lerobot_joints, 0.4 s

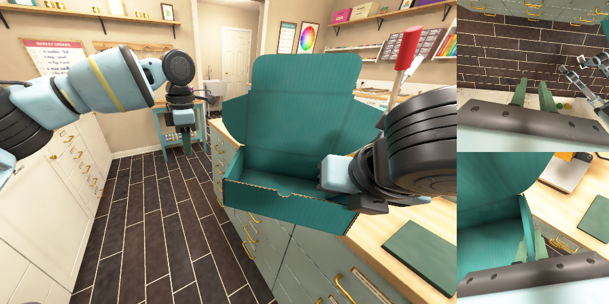R joints 151 34 -95 121 80 -85 87, 512 -107 1011, 58 0 -82, 0 -100 0, 9. L joints 148 40 -96 82 107 -103 -10, 566 266 1023, -1 1 -100, -80 -60 0, 24. Torso joints 313. Base. Head 18 30. Camera 230 29 1238, 82 27 -50, 31 -95 0
{"right_j1.pos": 151.0, "right_j2.pos": 33.8, "right_j3.pos": -94.8, "right_j4.pos": 120.7, "right_j5.pos": 80.1, "right_j6.pos": -85.4, "right_j7.pos": 87.4, "right_grip.pos": 8, "left_j1.pos": 147.8, "left_j2.pos": 40.2, "left_j3.pos": -96.1, "left_j4.pos": 82.2, "left_j5.pos": 107.1, "left_j6.pos": -103.1, "left_j7.pos": -10.2, "left_grip.pos": 22, "t1.pos": 313.0, "forward.pos": 0.0, "left.pos": 0.0, "turn_left.pos": 0.0, "pan.pos": 18.1, "tilt.pos": 30.0}

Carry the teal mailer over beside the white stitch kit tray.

{"right_j1.pos": 150.8, "right_j2.pos": 33.8, "right_j3.pos": -94.9, "right_j4.pos": 120.4, "right_j5.pos": 79.9, "right_j6.pos": -85.1, "right_j7.pos": 87.2, "right_grip.pos": 0, "left_j1.pos": 147.6, "left_j2.pos": 40.0, "left_j3.pos": -96.2, "left_j4.pos": 81.6, "left_j5.pos": 107.0, "left_j6.pos": -103.1, "left_j7.pos": -10.6, "left_grip.pos": 22, "t1.pos": 313.0, "forward.pos": 6.6, "left.pos": 8.0, "turn_left.pos": 1.5, "pan.pos": 18.1, "tilt.pos": 30.0}
